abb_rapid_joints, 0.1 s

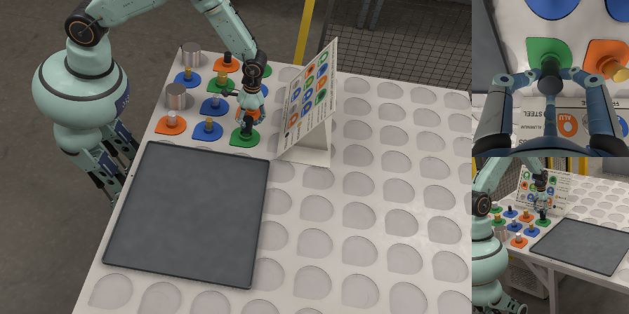R joints 3 42 93 0 37 -64, 523 -25 81, 0 0 -100, 47 88 0, 33, tips 0 -24 146, 21 12 146, -21 13 146. Torso joints 278. Base. Camera 595 -1305 1292, -5 67 -74, 98 16 7
MoveAbsJ [2.5,42.0,93.4,0.4,36.8,-64.4], vmax, fine, tool0;
g_MoveTo 32.8;
Set_thumb [0.0,-24.4,145.7];
Set_index [20.9,12.2,145.8];
Set_middle [-21.0,12.8,146.0];
Set_torso [278.1];
Set_base [0.0,0.0,0.0];

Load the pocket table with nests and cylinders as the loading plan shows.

MoveAbsJ [2.7,42.1,94.0,0.8,35.6,-64.9], vmax, fine, tool0;
g_MoveTo 18.4;
Set_thumb [0.0,1.0,133.1];
Set_index [-8.8,-5.1,125.9];
Set_middle [9.9,-6.3,125.0];
